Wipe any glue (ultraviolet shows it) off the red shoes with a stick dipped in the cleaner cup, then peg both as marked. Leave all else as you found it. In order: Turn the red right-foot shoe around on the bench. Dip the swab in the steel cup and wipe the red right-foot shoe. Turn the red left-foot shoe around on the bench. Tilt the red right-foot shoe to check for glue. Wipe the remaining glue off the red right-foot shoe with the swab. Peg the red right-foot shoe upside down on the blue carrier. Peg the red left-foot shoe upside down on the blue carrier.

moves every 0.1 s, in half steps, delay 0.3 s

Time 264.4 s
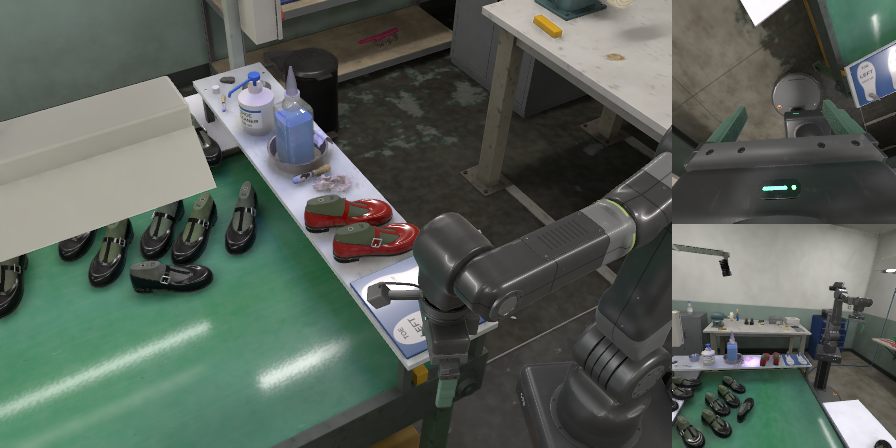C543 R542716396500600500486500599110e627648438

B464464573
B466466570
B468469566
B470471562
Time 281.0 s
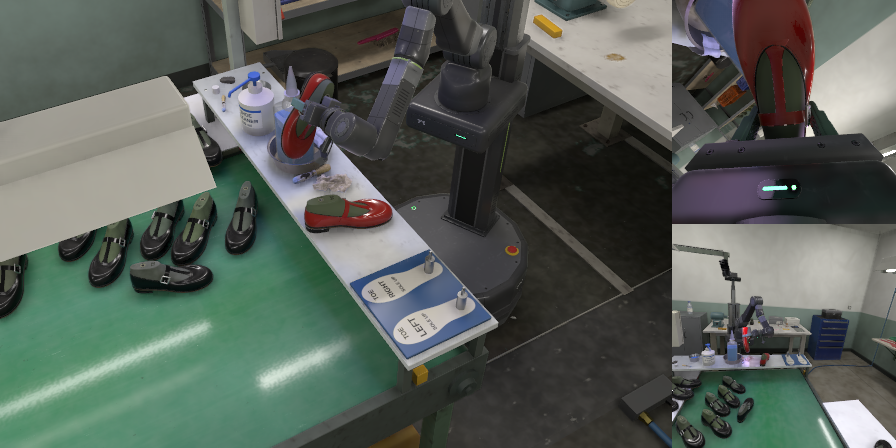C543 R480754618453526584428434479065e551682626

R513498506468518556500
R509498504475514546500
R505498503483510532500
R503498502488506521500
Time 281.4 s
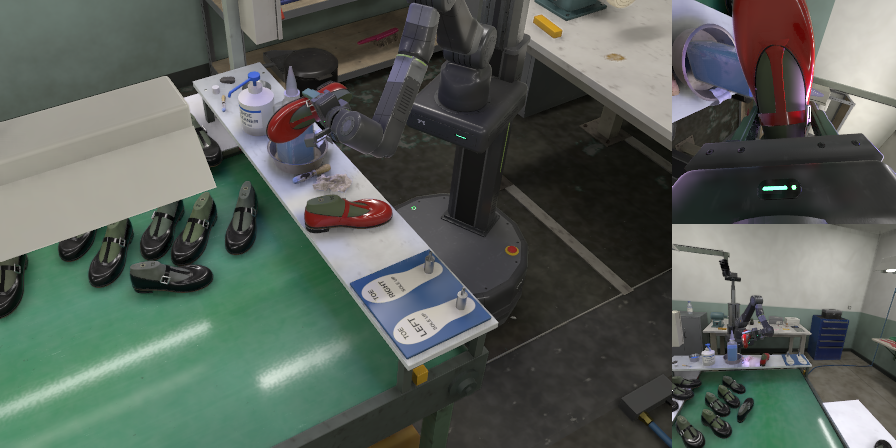C543 R483755619453526584472405514065e552681626

hold
R503496502498500503500
hold
hold
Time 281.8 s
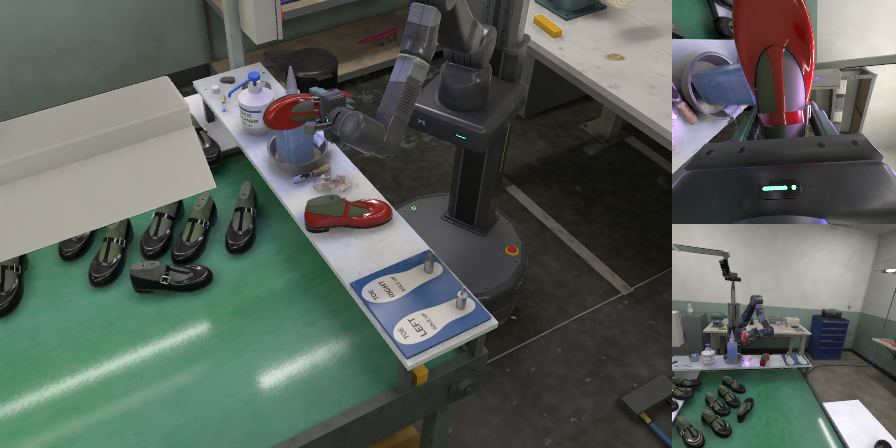C543 R484755620453526584494404526065e553681626

R505500496494500498500
R509506487483500496500
R520512475472498490500
R530518460466496486500
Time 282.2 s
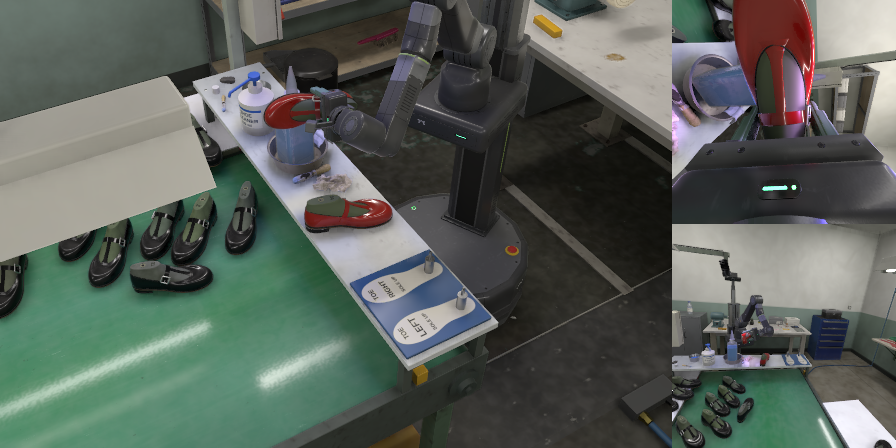C543 R484755620453526584494404527065e553680626

R543526439457496482500
R553532425447496478500
R560534415444496475500
R564534408442496474500
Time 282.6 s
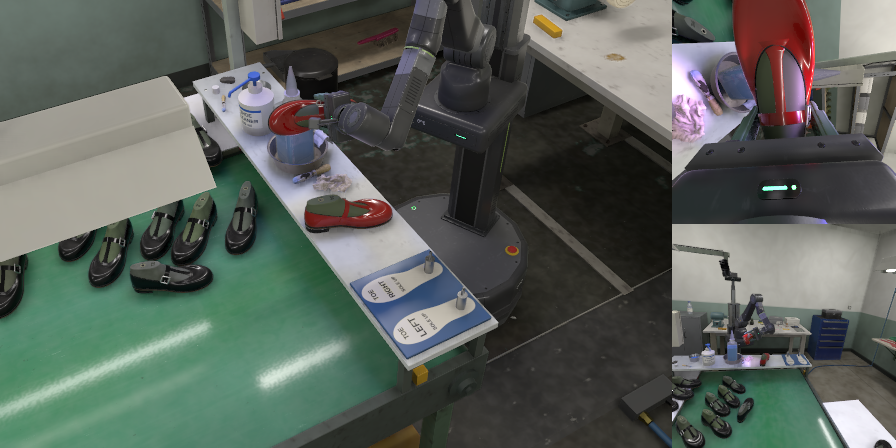C543 R489759612455548575485413547065e558676629

R569538402442498471500
R574540398442500471500
R576542395446502472500
R577544393449504472500
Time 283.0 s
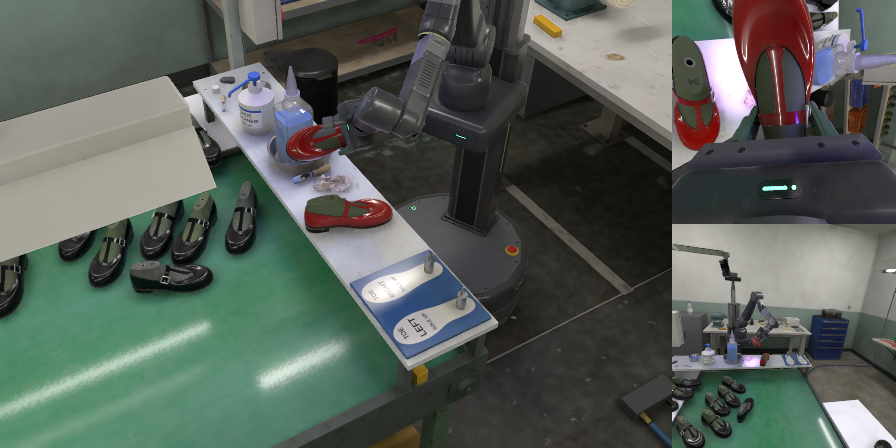C543 R502768593465581547470443576065e565671632

R576550395455504473500
R574556398463504476500
R568568411475502480500
R557580425486498485500
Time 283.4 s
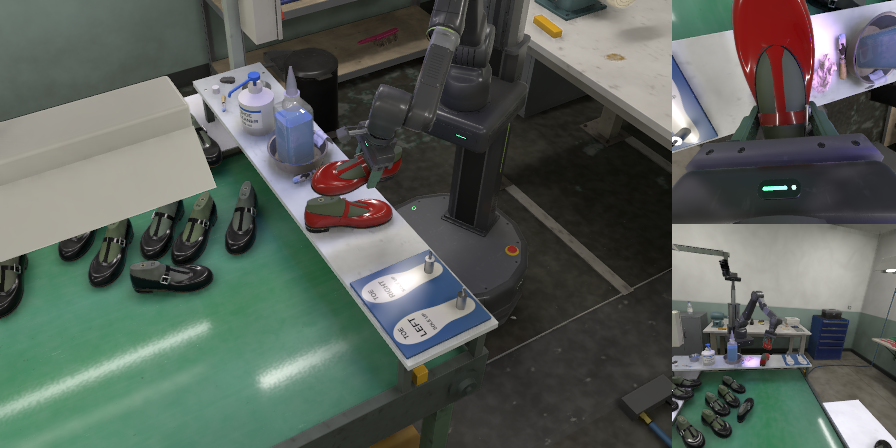C543 R519778570485598512463483591065e568672630

R539586452497498490500
R522582476505498496500
R507568493
R502550501
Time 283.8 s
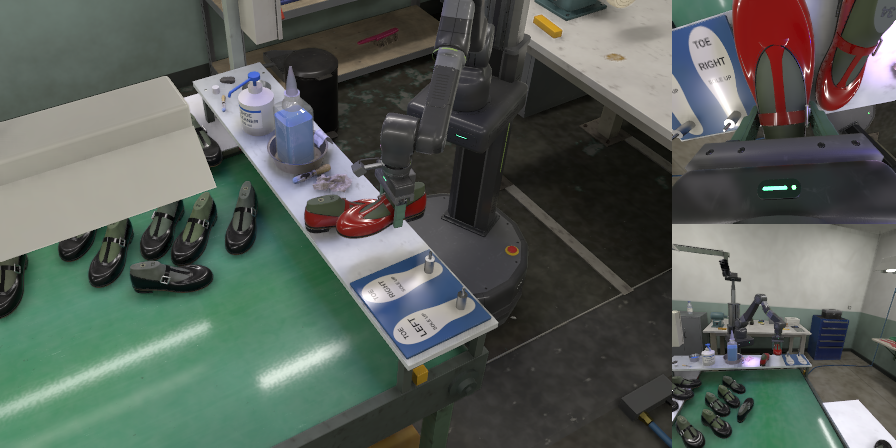C543 R532794552499600497463502593065e568682618

R500534503
R500524503
R500512503
hold
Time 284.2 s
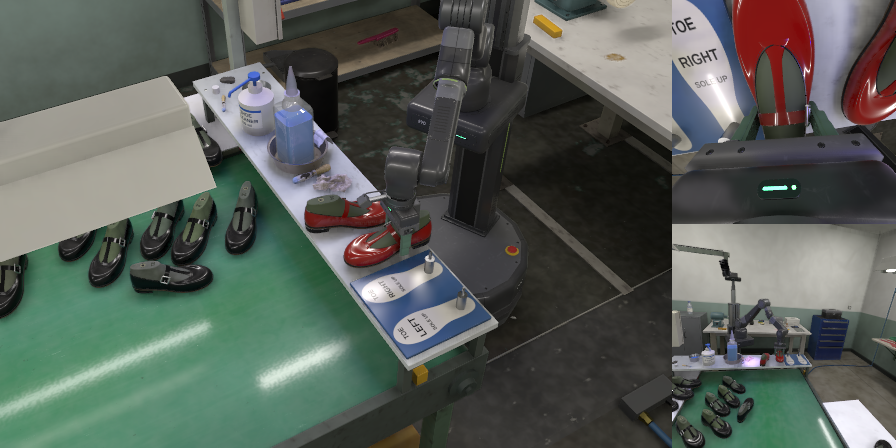C543 R534808550500600500462500593065e567690612

hold
R498502503500500500523
hold
R498500503502500501500
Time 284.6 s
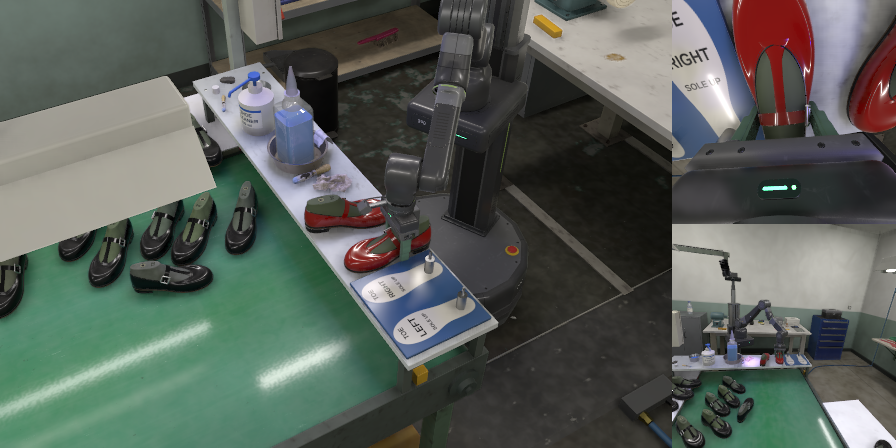C543 R534811550500600499462500593065e567690611

hold
R502498501
R502488501
R500474503
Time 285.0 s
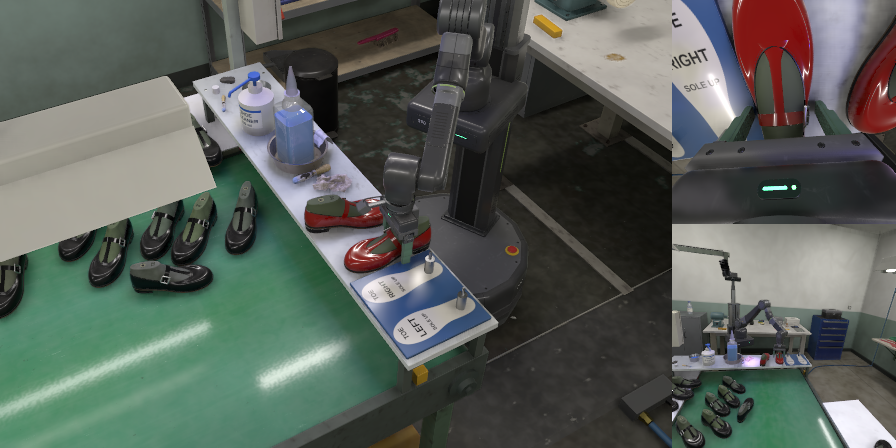C543 R534811550500600500462500592088e567691611

R500450503
R500432503
R500424503
R499428502
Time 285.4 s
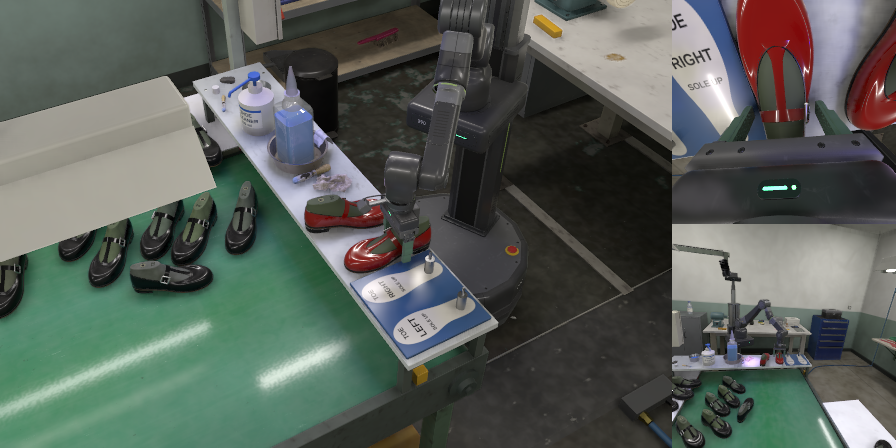C543 R534807550500600500462500592088e568688614

R499444502
R499462502
R500482503
hold
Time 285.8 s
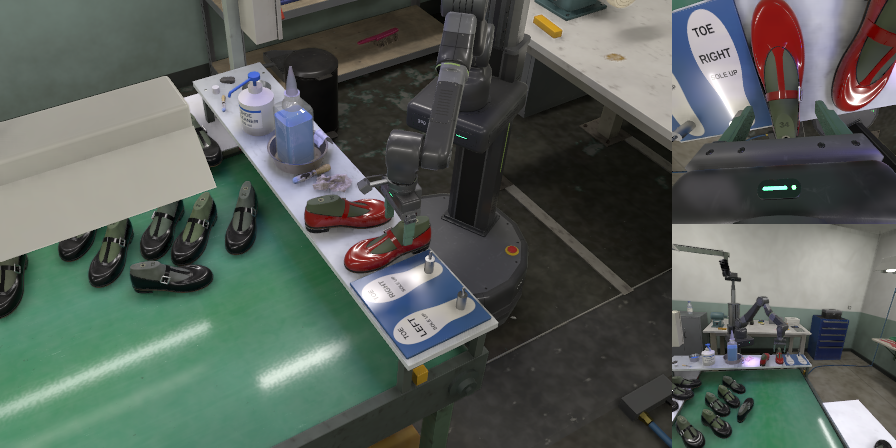C543 R534792550500600500462500592088e569681619

hold
R498486513500500500460
R493474527500500500460
R485466556501496498460
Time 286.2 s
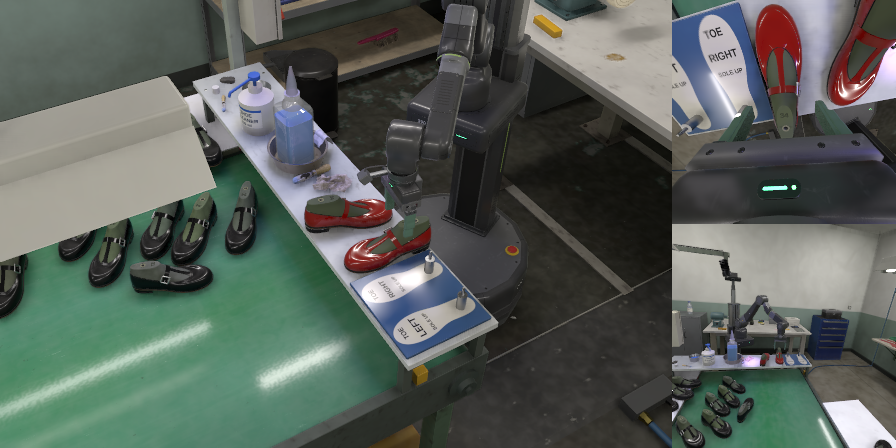C543 R534789550500600500462500593088e569680620

R479468583505488496460
R471468607508480496468
R469472620509476494500
R466476628509474491500
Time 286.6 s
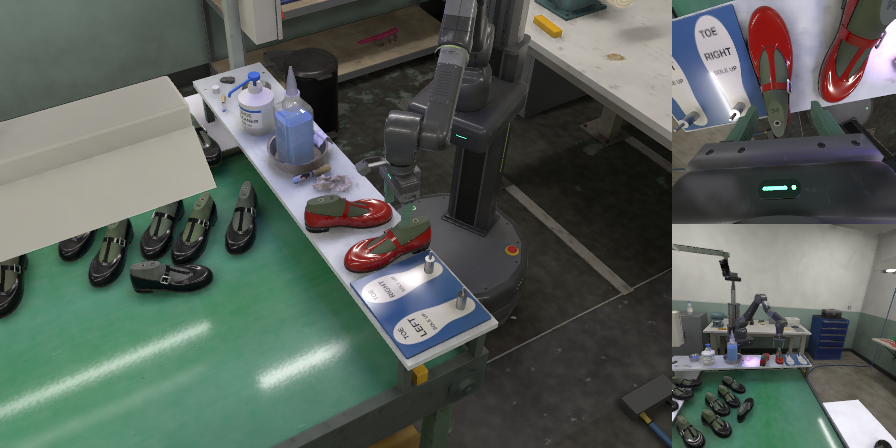C543 R532784558501600501460499592054e568673628

R465478630508474489500
R464480628508474489500
R464482628505474489500
R462486627504476488500
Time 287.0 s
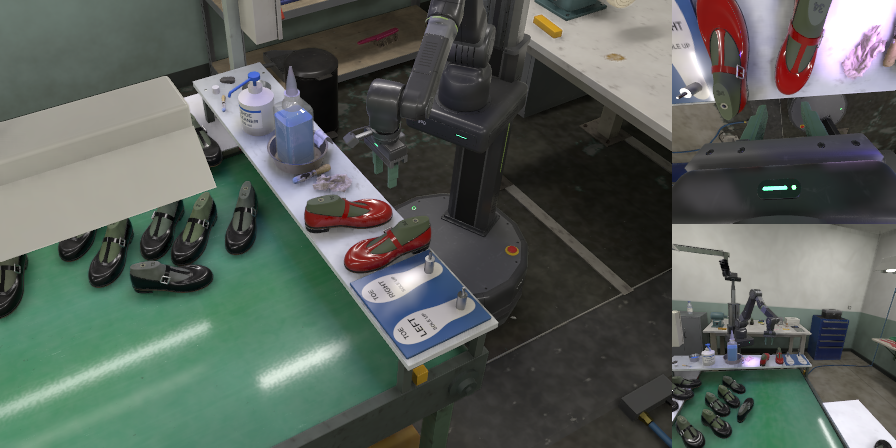C543 R525778584505600507444497583034e565664643

R459486628502478487500
R456488625499480487500
R454488624498482489500
R453490623495484489500
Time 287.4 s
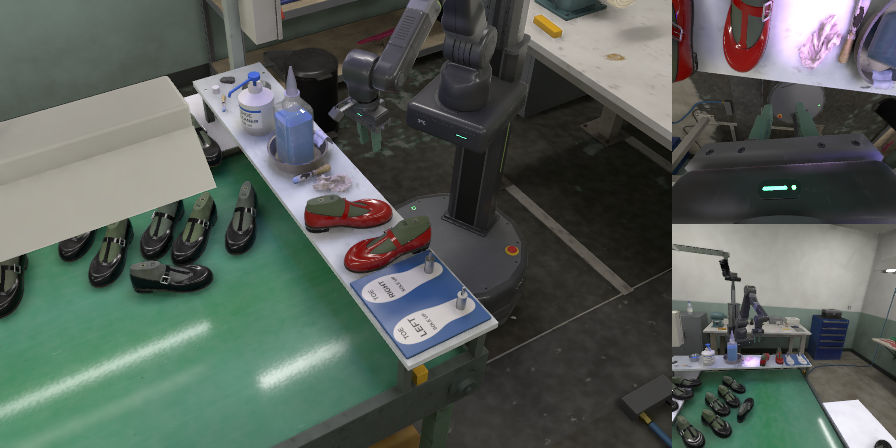C543 R517775611513599511430501571033e562659656

R449492621494486488500
R446494619491486489500
R441494615489488492500
R437496614489488495500
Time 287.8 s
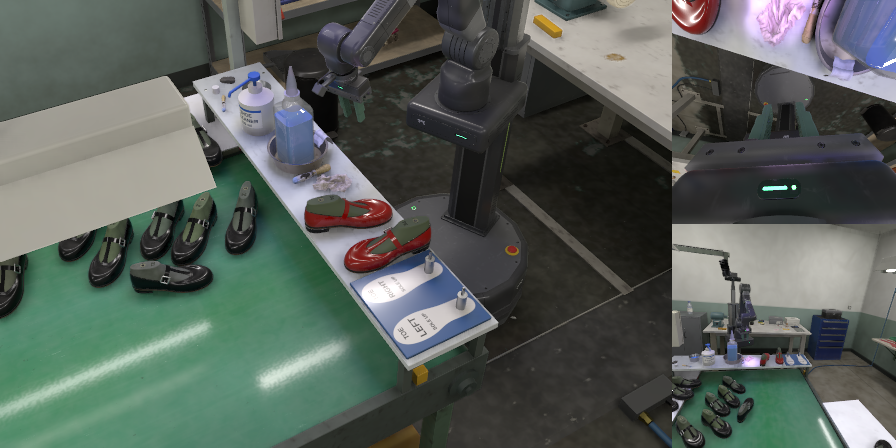C543 R507773638520597510421510561033e557656668

R433498612488486496500
R429502609486484500500
R424504605484484501500
R417506601485482504500
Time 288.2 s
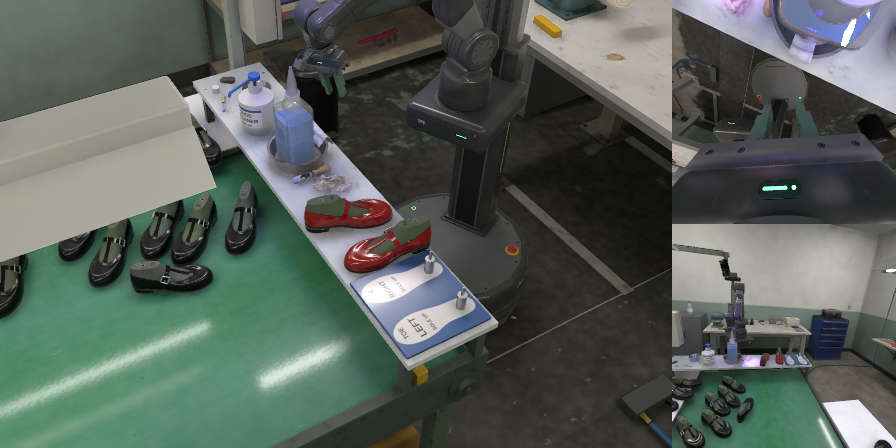C543 R494772662526597503417520552033e548657677

R411508596484480506500
R406512593484478508500
R400516586486476512500
R396520576488472514500
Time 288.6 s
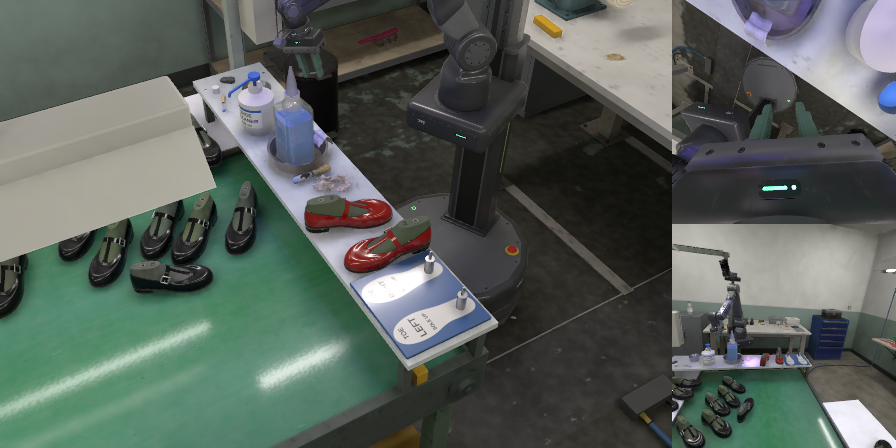C543 R477773684525597494411525538033e536662686

R390524567490470515500
R383530555492470519500
R380536543493470520500
R378544524495472518500
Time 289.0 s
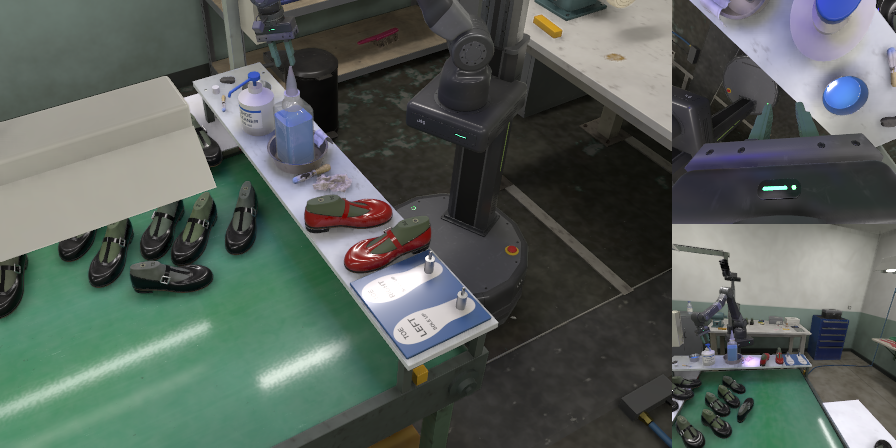C543 R455777702519597488404521517033e520673695

R378548507497474518500
R392548490499480516500
R410546478500488514500
R436536477500494510500
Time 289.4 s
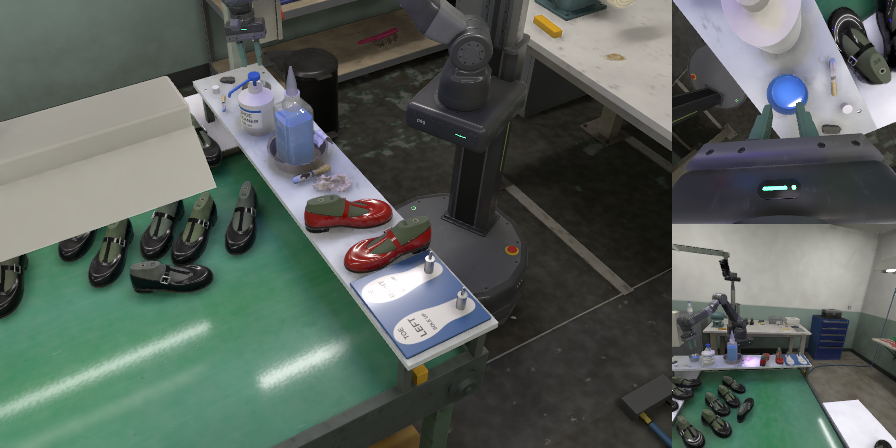C543 R429785710510599486401509495033e503690698

R461522480500496507500
R482510487
hold
hold
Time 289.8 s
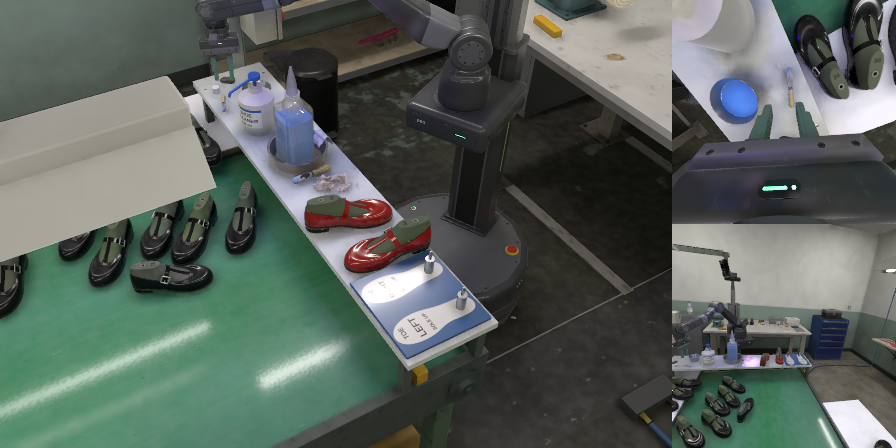C543 R411794707504599486401502487033e495703697

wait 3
R503498500
hold
hold
R505514496
R507530493
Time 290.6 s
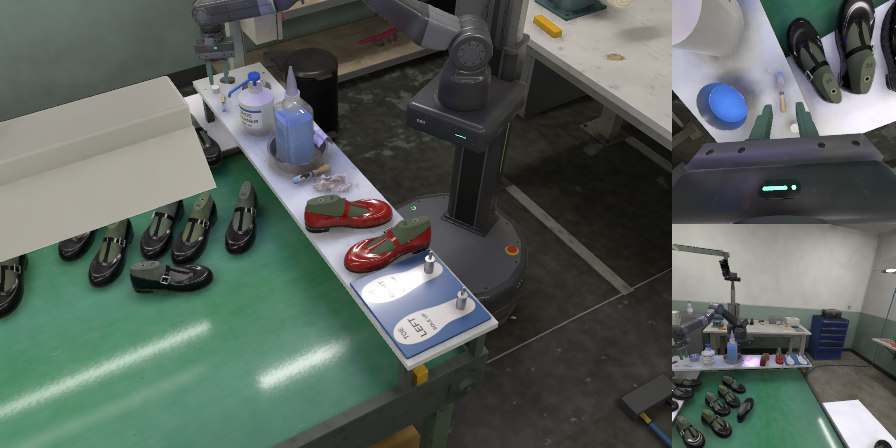C543 R410795706502599486401500486033e494704696

R510544490500502500500
R510548490
R507544490
R505538493
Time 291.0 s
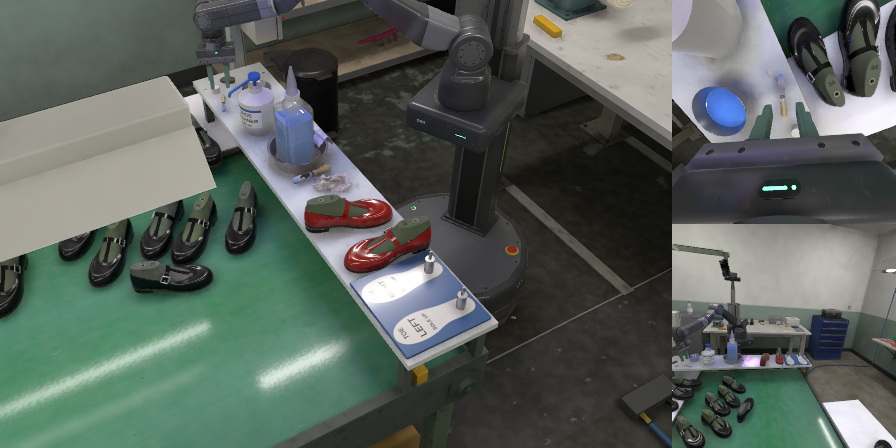C543 R411801704502599486401500487033e494705696

R503532495
R503526495
R504514498
R503504500
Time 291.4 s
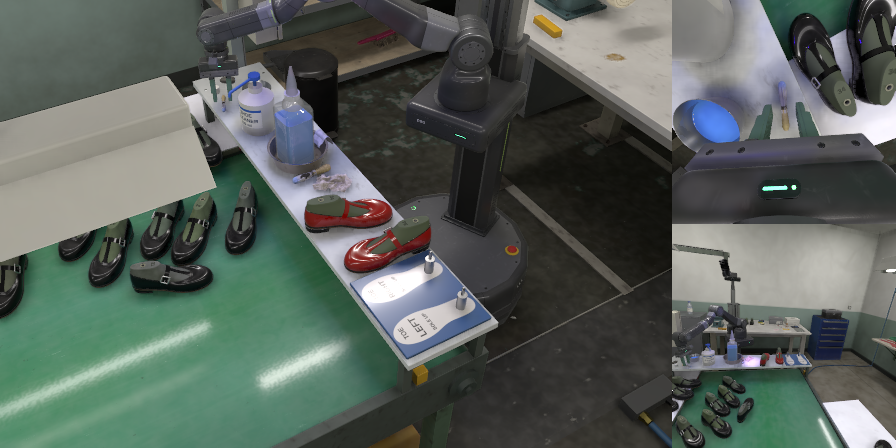C543 R411810703502599486401500487033e492709695

hold
R502498501500500500467
hold
hold
R503496500
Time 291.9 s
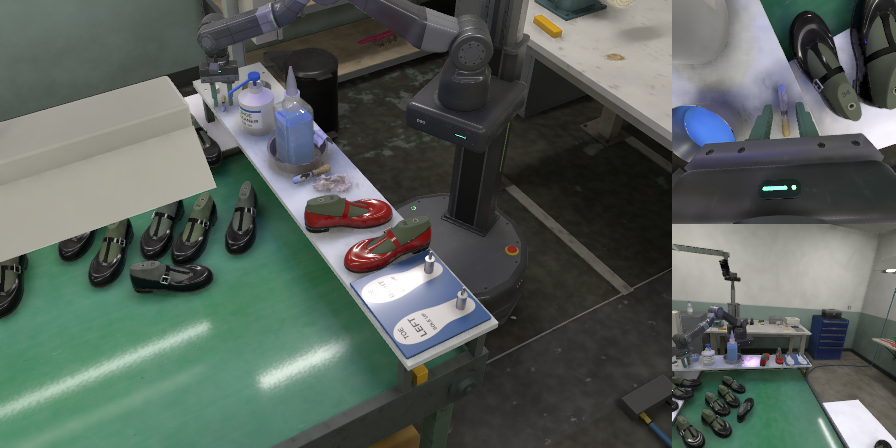C543 R412812702502599486401500487033e491710694

hold
hold
hold
hold
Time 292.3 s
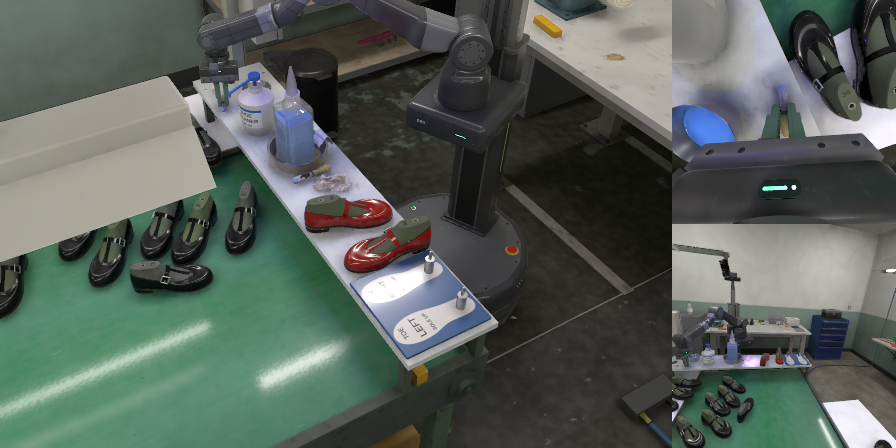C543 R412812702502599486401500487009e491710694

R502482504
R503462507500502503500
R506440509500506503500
R512430511501512498500
R521434512501532488500
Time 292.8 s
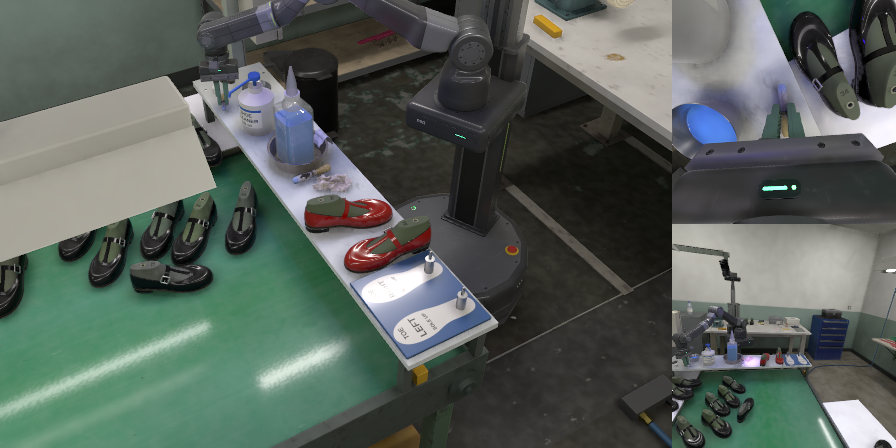C543 R411808703501599486401500488009e492708695

R531446512502556480500
R539456510507574473500
R546462511511586466500
R549466510516592463500
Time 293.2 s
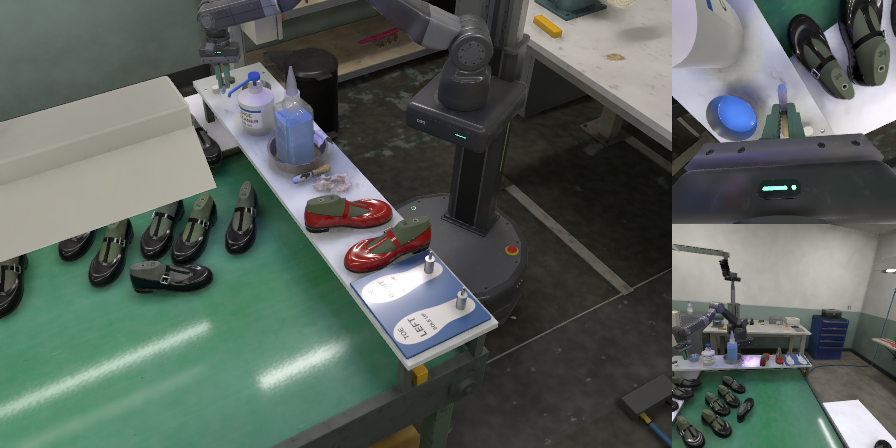C543 R415795705505599487401507512009e496700696

R549470510520594461500
R550476508526594460500
R549482507529592459500
R544486507532582461500
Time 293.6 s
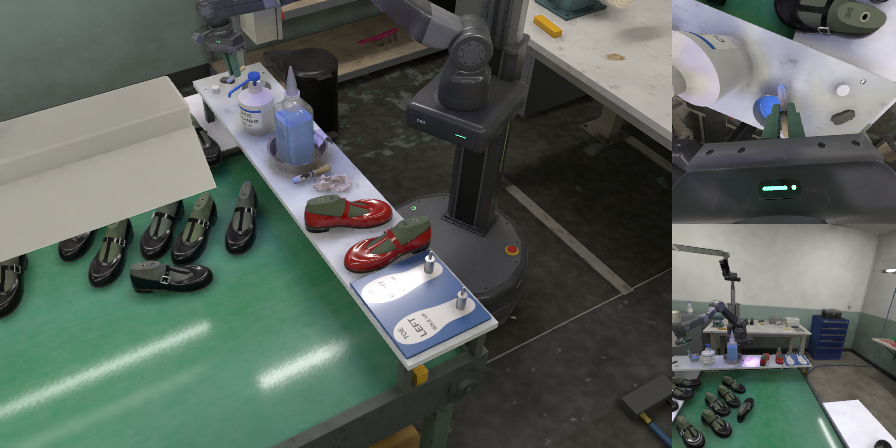C543 R425788707523597488434524572009e497699696

R539494508532570464500
R533504506529556469500
R527512504524542476500
R520520502516526484500
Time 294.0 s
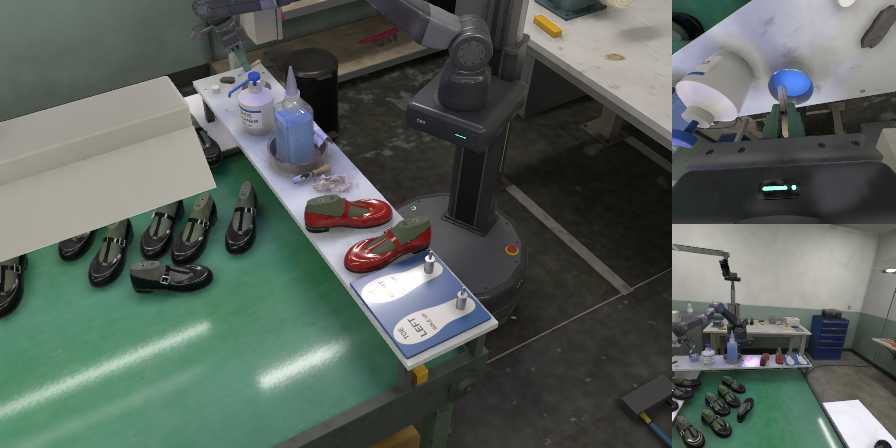C543 R434785709543590490495514599009e495703697

R512522501507512490500
R506514502
R504504501501502498500
R503498500
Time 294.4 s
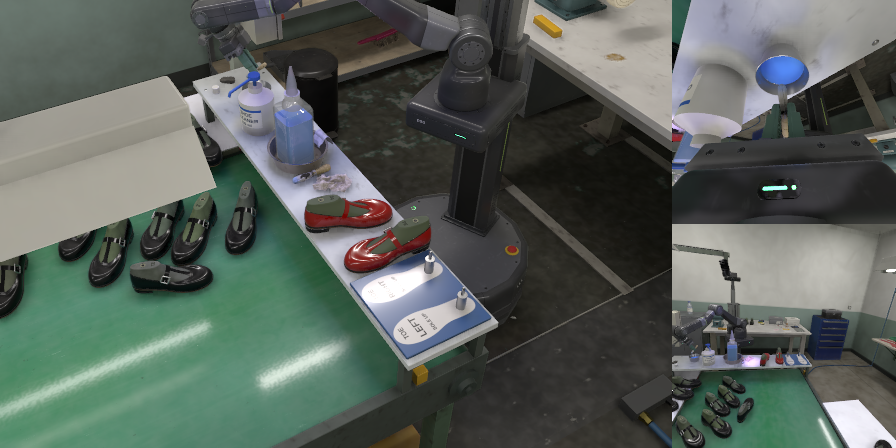C543 R438789710553584490517500598009e492708697

hold
hold
R504512501
R504524501
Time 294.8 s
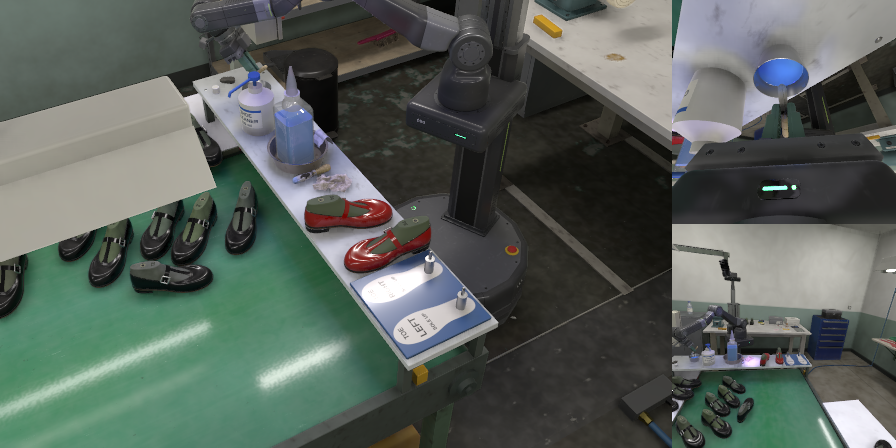C543 R438790710554584490518500598009e492709697

R503534500
R503538500499500502500
R503538500
R503536500
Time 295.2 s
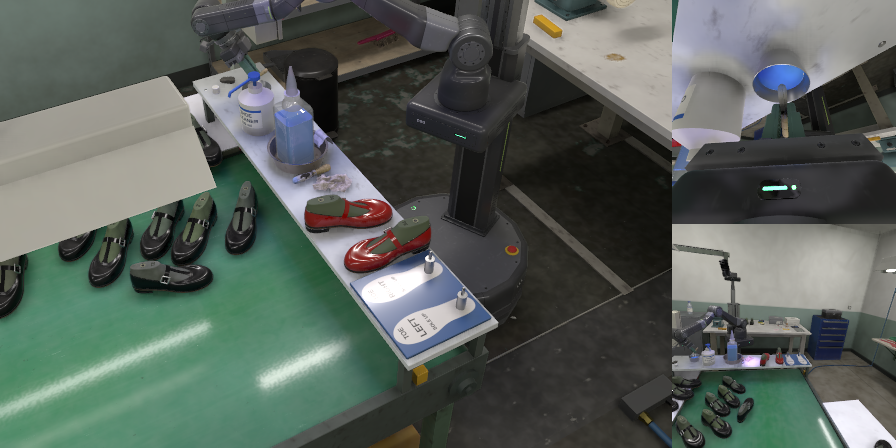C543 R438795710554584490518500598009e491711697

R503532500
R503526500
R503514500
hold
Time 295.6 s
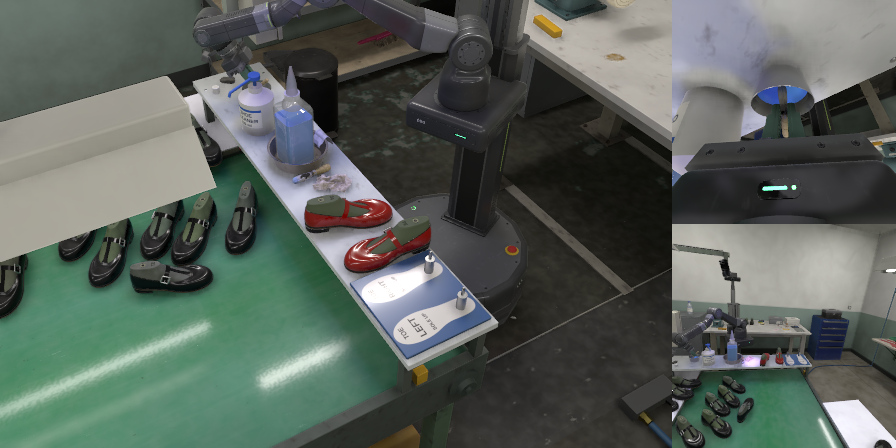C543 R438802710553584490518500598009e490713697

hold
hold
R502480501
R503462502
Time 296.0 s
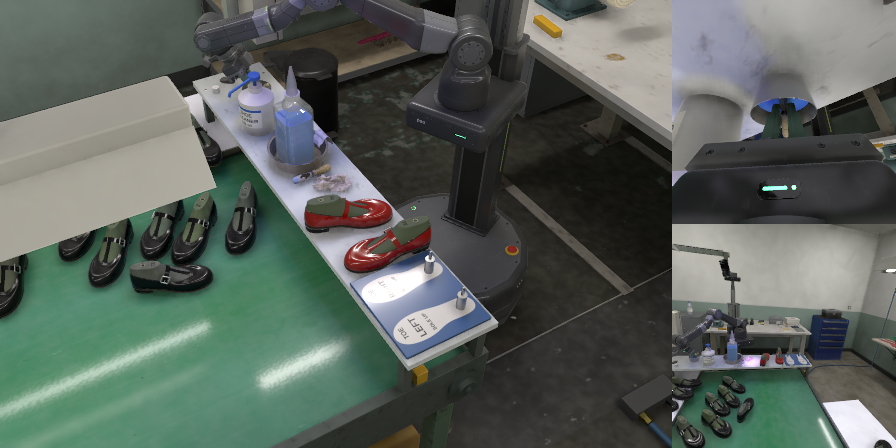C543 R438805709553584490518500598009e489715697

R508442503
R517430504
R540418509500502497500
R564412513499502494500
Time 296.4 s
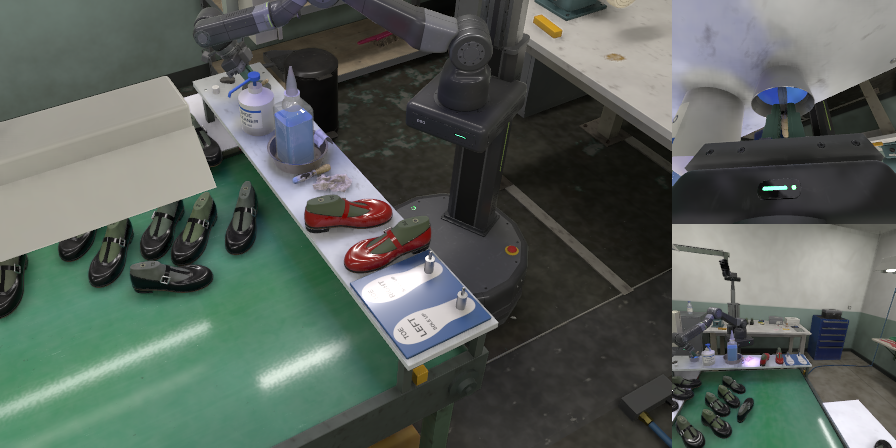C543 R439798710553584490518500598009e491711697

R583408504501502496500
R594410488502498497500
R601418468501494498500
R601430451502490501500
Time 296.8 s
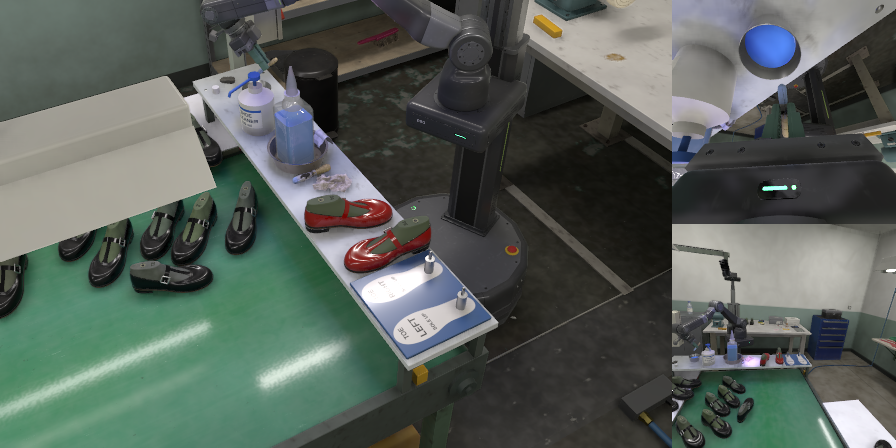C543 R450780711555583489520500598009e501693698

R598444437502484504500
R594456422503478507500
R588470410500474510500
R582480404499472512500
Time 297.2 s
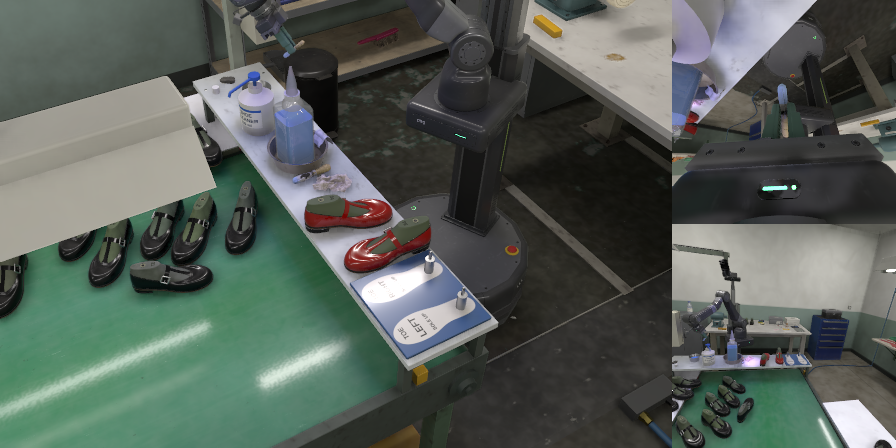C543 R471765702554584494512499599009e521672692

R574492398499468512500
R567500393499466512500
R564506388498464513500
R558512387495462514500
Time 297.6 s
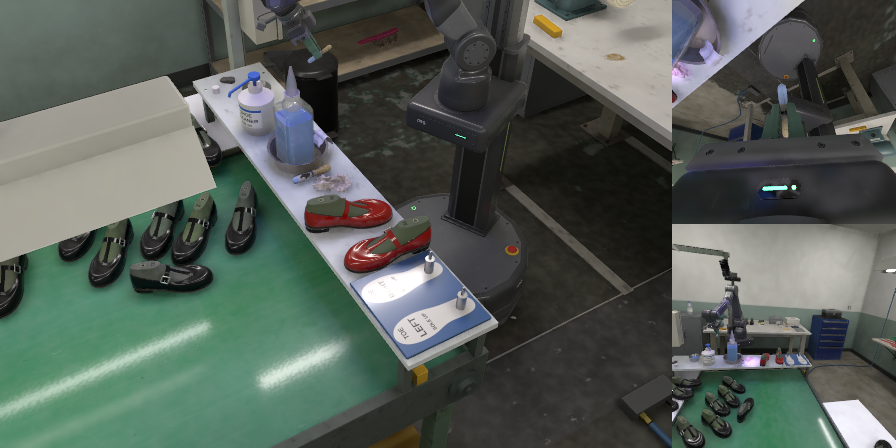C543 R489761681547588506491498600009e540660682

R552518385492462514500
R548522382492462514500
R544526382494464513500
R541530379492464511500
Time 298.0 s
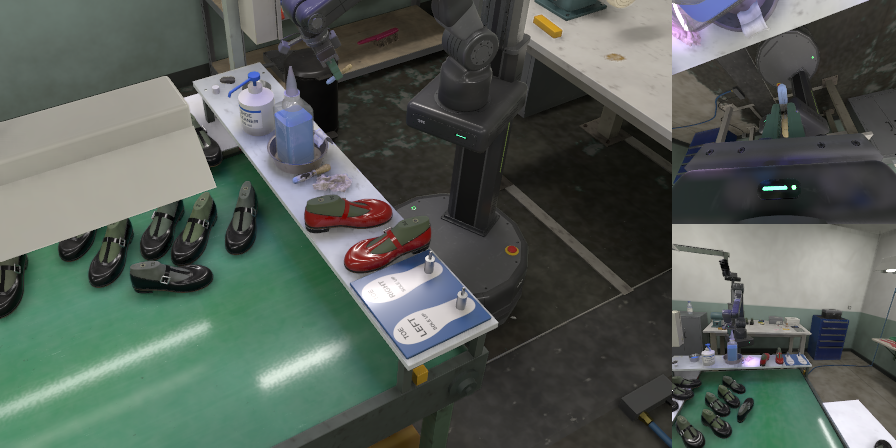C543 R501764657535592516464498593009e553657673

R536534379489466512500
R535536378489470512500
R532540378488472511500
R530542377486472510500
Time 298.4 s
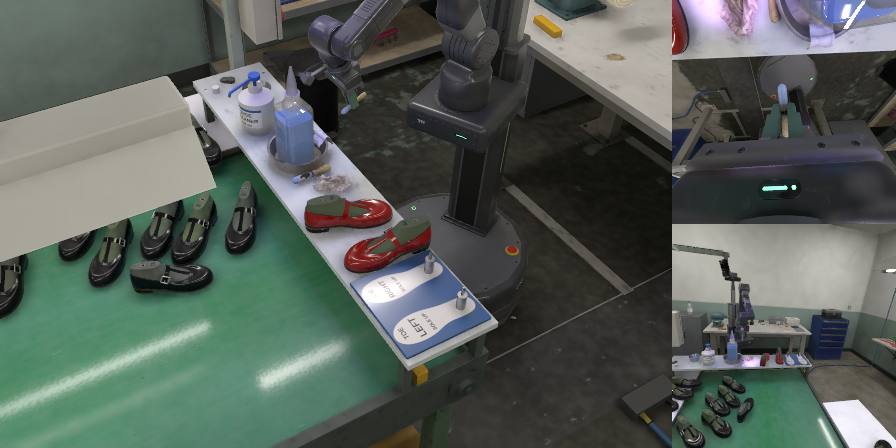C543 R510770631521596519440498580009e559658662

R529544376486474510500
R529546376486478510500
R527548377486480510500
R525548381487482508500
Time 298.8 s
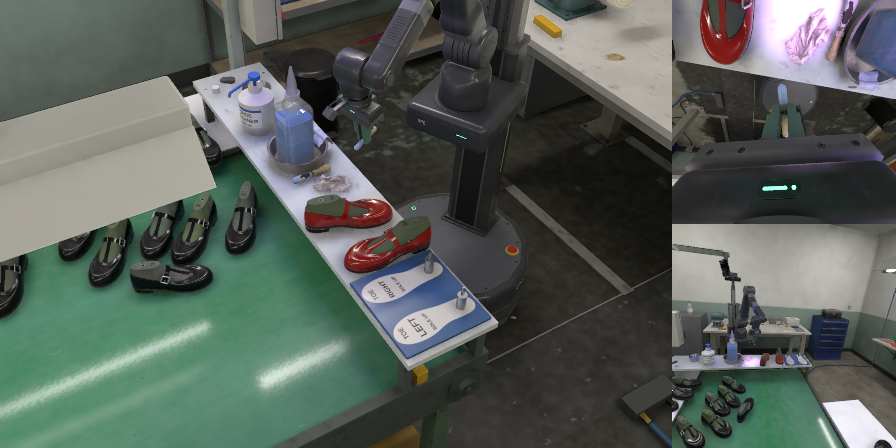C543 R517779605510599514425499566009e561662648

R523546391488484506500
R520544409489486505500
R516534435492492504500
R509524460494496501500
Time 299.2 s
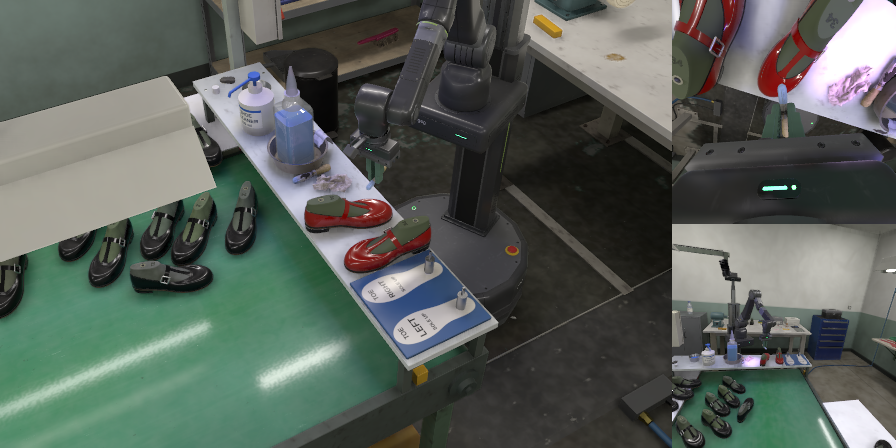C543 R523789579503600507416499555009e563671633

R503512482
hold
R499500502500500500500
hold
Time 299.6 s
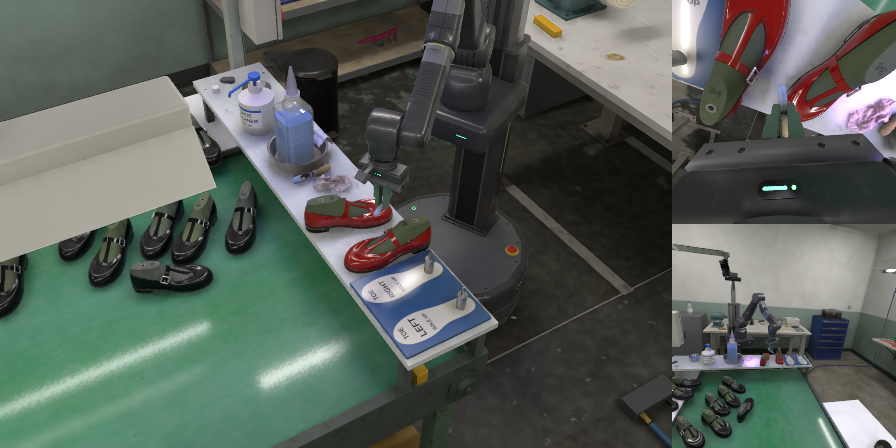C543 R525795569502600503414500551009e564676626

hold
R500498503
R499498504
hold
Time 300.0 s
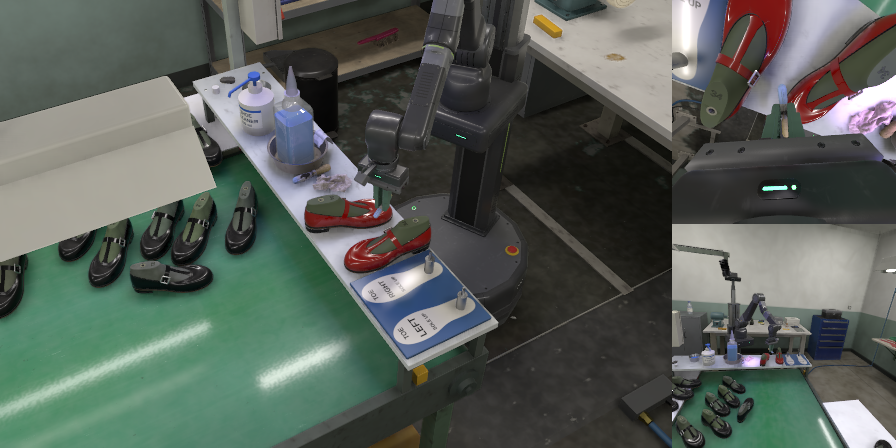C543 R525795569502600503414500551009e564676626

R499498504
hold
hold
hold
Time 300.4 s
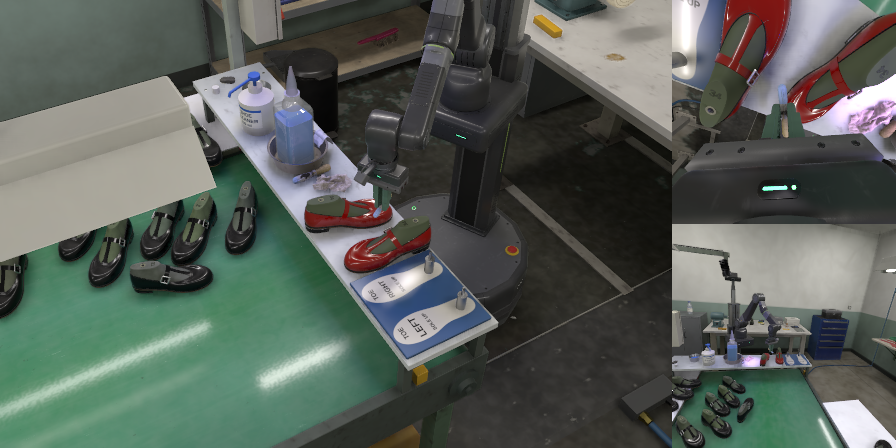C543 R525795570502600503414500551009e564676626

R501516498
R505534493
R505552489
R506556487
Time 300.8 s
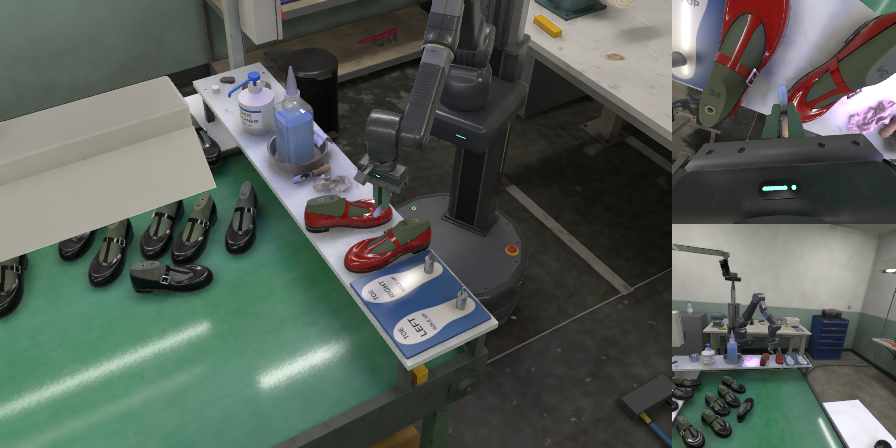C543 R525796569502600503414500551009e563677626

R505546486
R503526485
R499510484
R493502483
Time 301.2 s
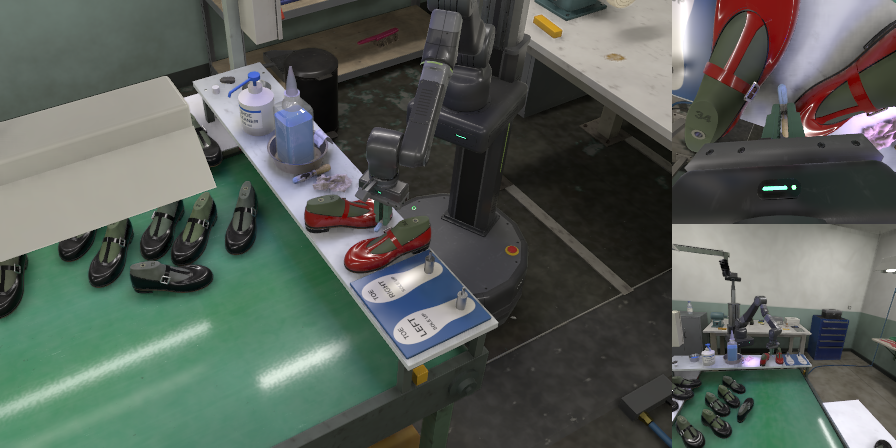C543 R526807566502600503414500551009e562683619

R479500485
R466498486
R466500486
R476498486
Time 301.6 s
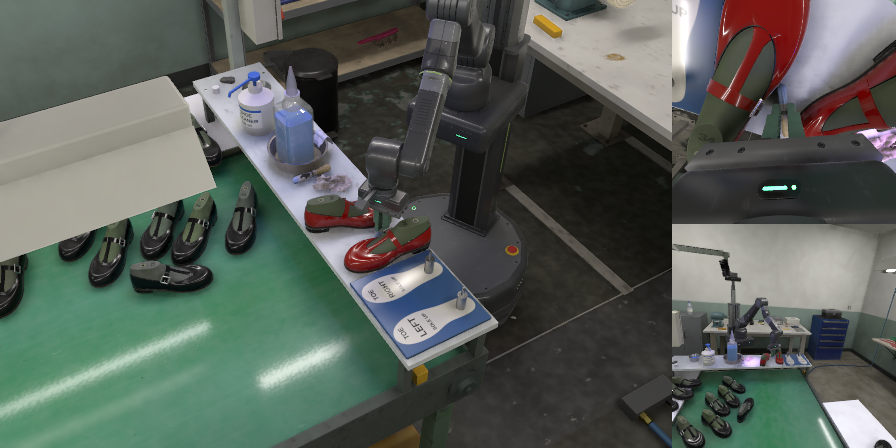C543 R524809563502600503414500551009e561686617

R501498496
R524498504
R535498510
R535498512
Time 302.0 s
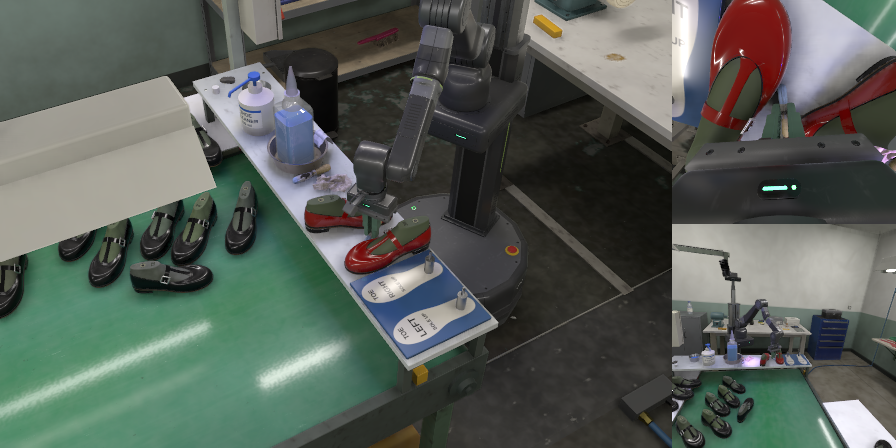C543 R519809560502600503414500551009e558689616

R534498511
R535498510
R536496508
R536496508
